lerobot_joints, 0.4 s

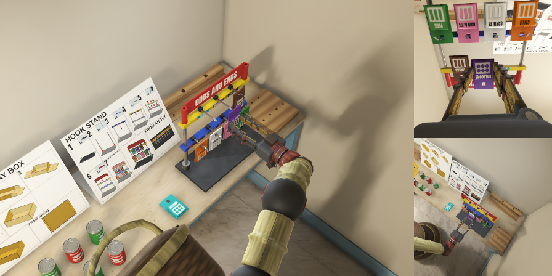R joints 56 7 56 74 106 76 -139, 614 -404 244, 98 22 0, -22 98 -1, 50. Torso joints 59. Base. Camera -220 281 1481, 53 -35 -78, -54 -84 1
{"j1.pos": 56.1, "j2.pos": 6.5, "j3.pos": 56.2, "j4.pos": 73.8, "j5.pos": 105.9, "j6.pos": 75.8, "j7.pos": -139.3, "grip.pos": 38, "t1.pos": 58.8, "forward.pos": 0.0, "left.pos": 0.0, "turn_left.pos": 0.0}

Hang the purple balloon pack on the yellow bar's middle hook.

{"j1.pos": 55.8, "j2.pos": 7.0, "j3.pos": 56.2, "j4.pos": 73.5, "j5.pos": 106.4, "j6.pos": 75.9, "j7.pos": -139.1, "grip.pos": 36, "t1.pos": 58.8, "forward.pos": -0.1, "left.pos": 0.2, "turn_left.pos": 0.0}
